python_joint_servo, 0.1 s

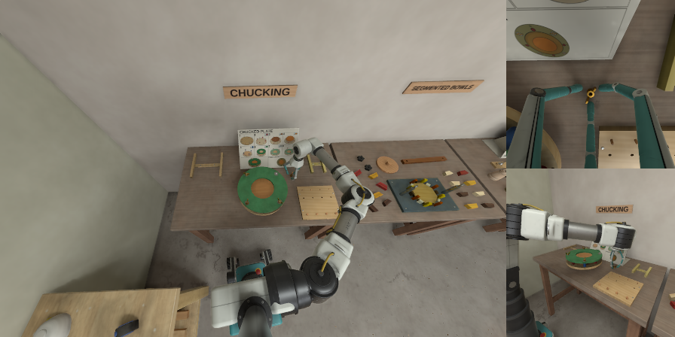R joints 78 55 -80 71 -98 85 -36, 610 -377 -2, 0 0 -100, -62 -79 0, 38, tips 0 -26 200, 21 13 199, -22 13 200. Torso joints 332. Base. Head -10 58. Camera 89 -22 1008, 52 -9 -85, -17 -98 0
arm.servo_j([1.358, 0.961, -1.389, 1.237, -1.705, 1.486, -0.637])
arm.gripper.move(0.038)
arm.move_thumb(0.000, -0.026, 0.200)
arm.move_index(0.021, 0.013, 0.199)
arm.move_middle(-0.022, 0.013, 0.200)
torso.move(0.332)
base.move(0.000, 0.000, 0.000)
head.move(-0.174, 1.012)

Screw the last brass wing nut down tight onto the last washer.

arm.servo_j([1.353, 0.958, -1.390, 1.232, -1.706, 1.478, -0.639])
arm.move_index(0.022, 0.013, 0.199)
arm.move_middle(-0.021, 0.013, 0.200)
head.move(-0.173, 1.012)
